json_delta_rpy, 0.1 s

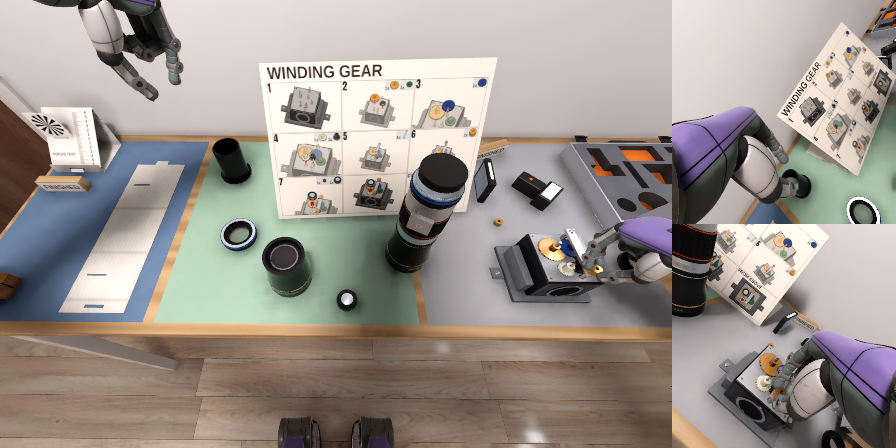R 318 -412 117, 0 0 -100, 99 16 0, 6, tips 15 36 124, 24 58 125, 5 57 124, -10 43 56. L 480 220 324, 0 0 -100, -87 50 0, 11, tips 15 -28 124, 15 -65 126, 6 -44 74, -10 -40 66. Base. Head 0 57. Camera 139 0 522, 54 0 -84, 0 -100 0

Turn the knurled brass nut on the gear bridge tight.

{"right": {"rotation": {"roll": 0.2, "pitch": 0.1, "yaw": -5.4}, "grip": 0.00}}
